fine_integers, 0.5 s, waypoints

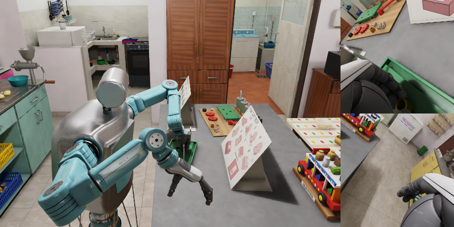R 493 -330 282, 0 0 -100, 100 0 0, 96, tips 15 -12 123, 21 106 124, 4 106 125. L 373 310 48, -2 -11 -99, -26 -96 11, 16, tips 16 -32 124, 24 -63 125, 6 -63 125. Base. Camera 582 -984 854, -20 89 -41, 98 22 -1
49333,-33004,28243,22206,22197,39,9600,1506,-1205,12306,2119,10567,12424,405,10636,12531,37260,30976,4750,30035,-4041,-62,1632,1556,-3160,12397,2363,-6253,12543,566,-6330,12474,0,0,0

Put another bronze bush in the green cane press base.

49259,-32974,28209,22207,22199,41,9600,1500,-1198,12308,2123,10561,12426,403,10631,12534,37108,30738,4350,30976,-4172,158,215,1652,-4048,12139,2301,-5836,12414,666,-5930,12374,-3,56,2
